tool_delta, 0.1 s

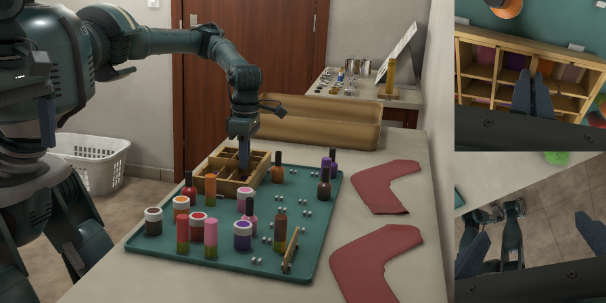R -289 251 695, 0 100 0, -46 0 -89, 110. L 49 459 1213, 1 100 -1, -31 -1 -95, 3. Base. Camera 520, 1 33 94, 100 -2 0

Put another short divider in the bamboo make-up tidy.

R500500500 L500499506500500500497
